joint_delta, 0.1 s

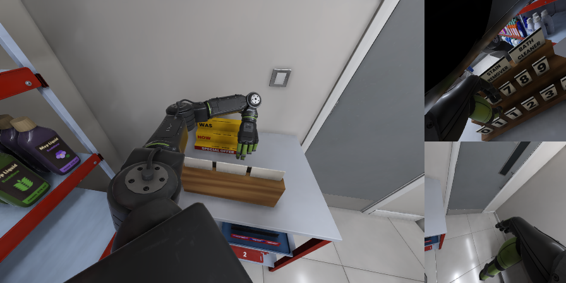R joints 145 51 -94 100 -77 98 -130, 406 -229 500, 0 0 -100, 100 0 0, 96, tips 15 -12 123, 21 106 124, 4 106 125, -13 107 122, -28 104 102. L joints 74 60 -73 74 126 -114 -112, 392 350 146, -14 -14 -98, 68 70 -20, 14, tips 15 -33 124, 24 -61 125, 6 -61 125, -10 -40 66, -22 -39 60. Torso joints 452. Base. Head 57 41. Camera 69 71 579, 41 63 -66, 84 -55 0

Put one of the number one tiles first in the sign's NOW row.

L493499500497499504495499t500500500i501500500m500500500r500500499l500500499 B500500500 E499500
